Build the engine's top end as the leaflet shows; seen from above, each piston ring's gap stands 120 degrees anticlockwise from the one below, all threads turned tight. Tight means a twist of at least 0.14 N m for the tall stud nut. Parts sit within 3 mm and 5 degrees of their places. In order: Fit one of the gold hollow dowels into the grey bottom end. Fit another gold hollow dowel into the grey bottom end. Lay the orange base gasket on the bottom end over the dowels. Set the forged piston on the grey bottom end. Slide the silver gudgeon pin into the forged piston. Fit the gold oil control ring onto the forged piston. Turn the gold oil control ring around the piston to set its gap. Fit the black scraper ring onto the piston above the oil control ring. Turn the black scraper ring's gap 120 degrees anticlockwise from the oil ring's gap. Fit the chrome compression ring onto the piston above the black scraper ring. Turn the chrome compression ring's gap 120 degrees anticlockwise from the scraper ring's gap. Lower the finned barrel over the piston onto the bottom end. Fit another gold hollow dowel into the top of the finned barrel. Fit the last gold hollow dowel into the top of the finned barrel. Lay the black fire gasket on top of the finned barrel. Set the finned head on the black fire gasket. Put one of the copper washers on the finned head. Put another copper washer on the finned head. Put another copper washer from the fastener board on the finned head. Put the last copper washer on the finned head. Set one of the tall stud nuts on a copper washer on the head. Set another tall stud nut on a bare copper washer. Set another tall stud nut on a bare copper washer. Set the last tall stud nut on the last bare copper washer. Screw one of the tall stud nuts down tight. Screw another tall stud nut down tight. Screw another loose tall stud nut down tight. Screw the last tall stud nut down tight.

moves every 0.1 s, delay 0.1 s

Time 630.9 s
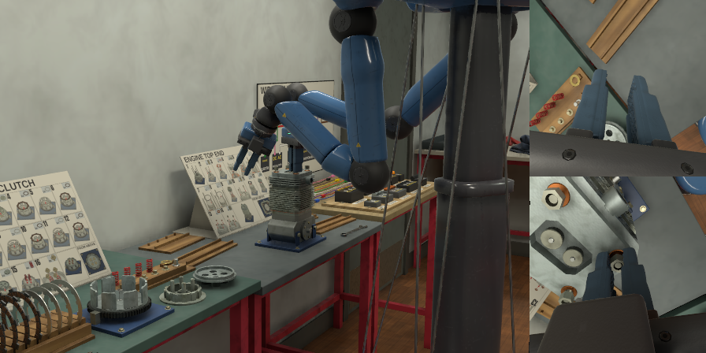C509 R521578763500600500541500409012e592538730 L480570709457585530590542509022e561562653

R500498500500520500500
hold
hold
hold
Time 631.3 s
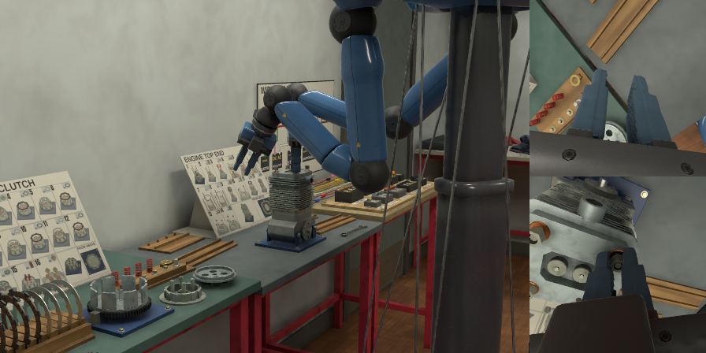C509 R521578763500600500503500400012e592538730 L480570709457585530590542509022e561562653

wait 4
R501497499500500500510
R501497499500500500509
hold
hold
R501500499
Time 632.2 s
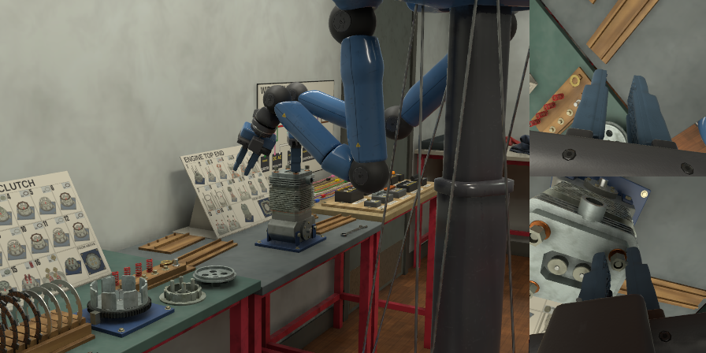C509 R521578763500600500503500400022e592538730 L480570709457585530590542509022e561562653

R500501500
R500501501500487500500
R500501501500464500500
R500501500500449500500
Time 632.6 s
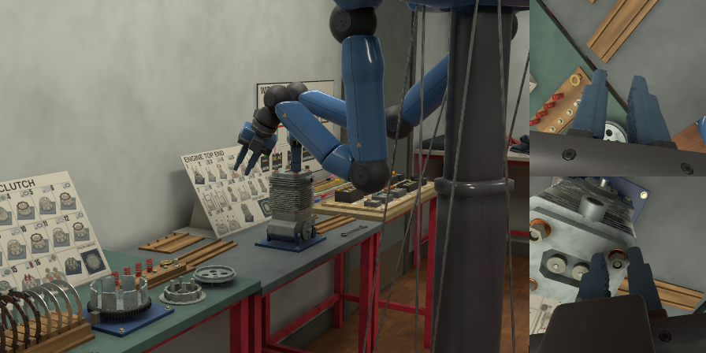C509 R521578763500600500511500401021e592538730 L480570709457585530590542509022e561562653

R500500499500444500500
R501499499500443500500
R501499500500443500500
R500500500500444501500
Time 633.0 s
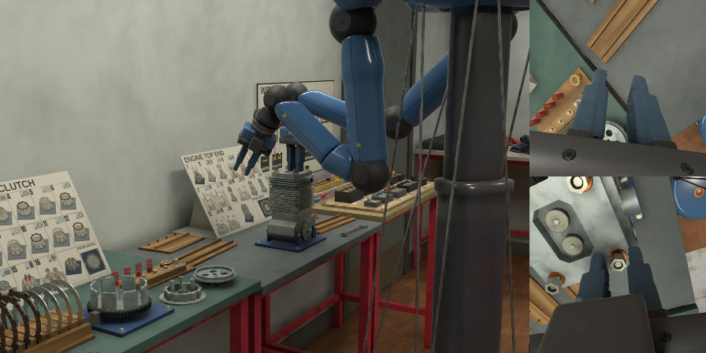C509 R521578763500600500581500441021e591538730 L480570709457585530590542509022e561562653

R500500500500444501500
R500500500500443500500
R500500500500443500500
R500500500500443500500
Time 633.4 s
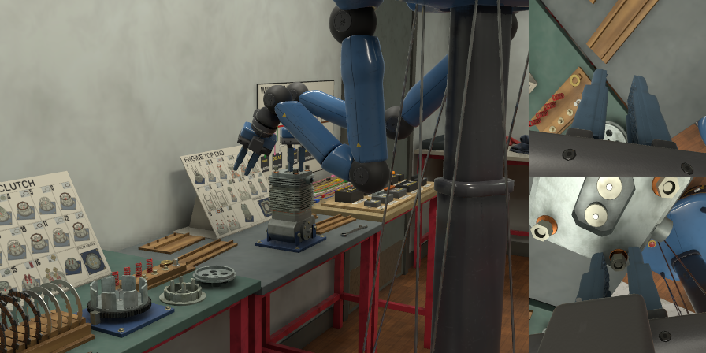C509 R521578763499600500599501512021e592538730 L480570709457585530590542509022e561562653

R500500500500443500500
R500499500501444500500
R500499500501444500500
R500500499500443500500
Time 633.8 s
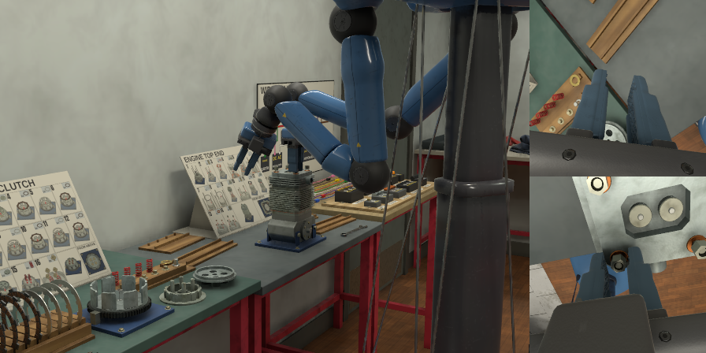C509 R521578763500600500554501584021e592538730 L480570709457585530590542509022e561562653

R500500500500443500500
R501500500500443500500
R501499500500443500500
R500499500500444500500
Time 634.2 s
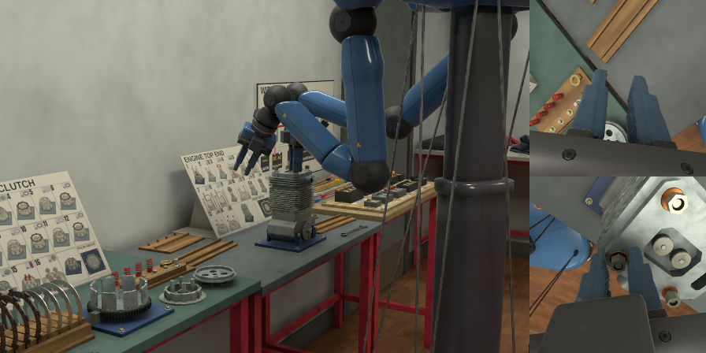C509 R521578763500600500460500592021e592538730 L480570709457585530590542509022e561562653

R500500500500444500500
R500500500500443500500
R500500500500443500500
R500499500500443501500
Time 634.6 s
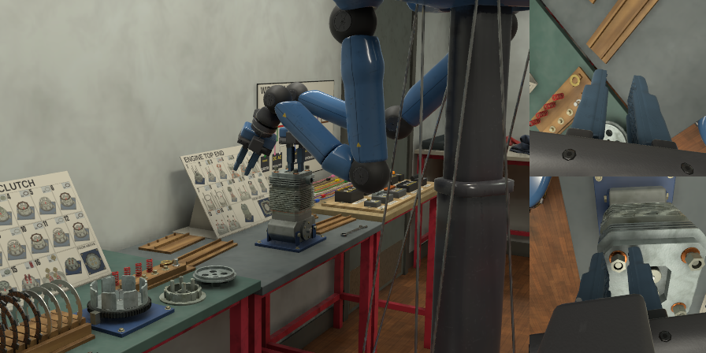C509 R521578763500600500404500528021e591538730 L480570709457585530590542509022e561562653

R500500499500443501500
R500500500500457500479
R500500500500480500500
hold
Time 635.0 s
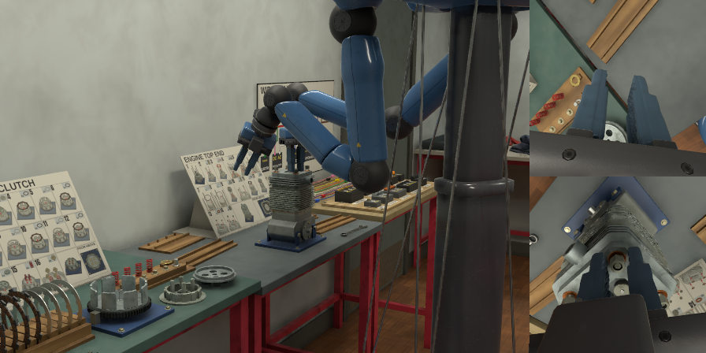C509 R521578763500600499412500452021e591538730 L480570709457585530590542509022e561562653

hold
hold
hold
R500499500500513500500
